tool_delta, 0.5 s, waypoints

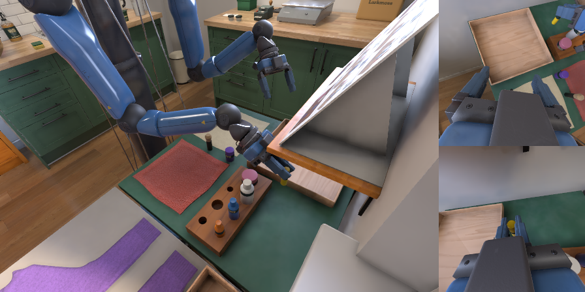R 152 487 410, 70 53 -48, -57 0 -82, 17. L 191 425 736, 24 76 -60, -93 0 -37, 94. Base. Camera 608, -5 68 74, 100 7 0

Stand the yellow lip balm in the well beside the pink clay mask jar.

R441557386509500495493 L500500500 B500500500
